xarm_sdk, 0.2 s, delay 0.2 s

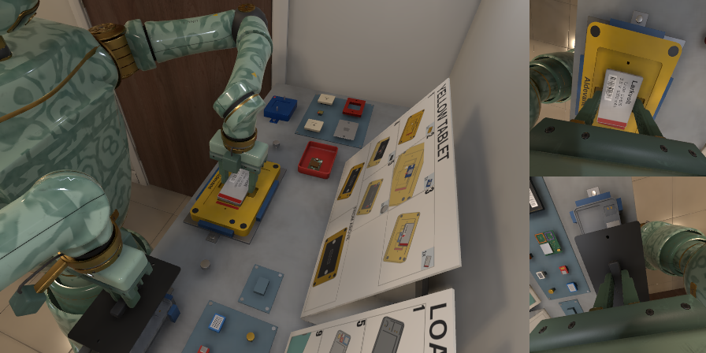R 369 -179 86, 0 0 -100, -100 5 0, 15. L 425 142 40, -9 4 -99, 99 -5 -9, 56. Camera 646 -330 565, -23 68 -70, 95 31 -1
right.set_servo_cartesian([368.8, -179.3, 85.8, 179.9, -0.2, -93.1])
right.set_gripper_position(115)
left.set_servo_cartesian([425.2, 141.7, 40.3, -174.6, -1.9, 87.0])
left.set_gripper_position(430)

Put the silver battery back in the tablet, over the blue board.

right.set_servo_cartesian([368.9, -179.4, 85.9, 179.9, -0.2, -93.1])
right.set_gripper_position(51)
left.set_servo_cartesian([426.8, 138.4, 39.2, -175.4, -1.3, 86.9])
left.set_gripper_position(400)
